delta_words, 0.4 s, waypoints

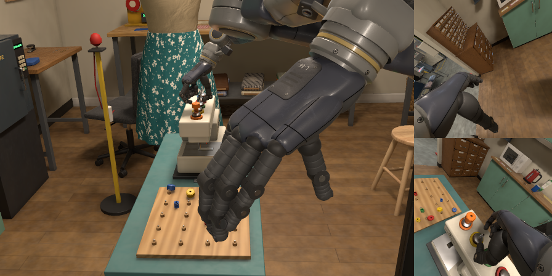R -50 432 1316, 5 99 -12, -92 0 -39, 21, tips 17 21 108, 17 71 109, 7 44 65, -10 42 58, -22 42 52. L 51 210 337, 0 100 0, 95 0 31, 96, tips 15 12 123, 21 -106 124, 4 -106 125, -13 -107 122, -28 -104 102. Base. Camera 661, -2 39 92, 100 4 0

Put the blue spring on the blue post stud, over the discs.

R left 10 up 32 near 48 cw 2 open 2t499500499i500503499m500500509r500499507l501497507 L right 0 tipaway 0
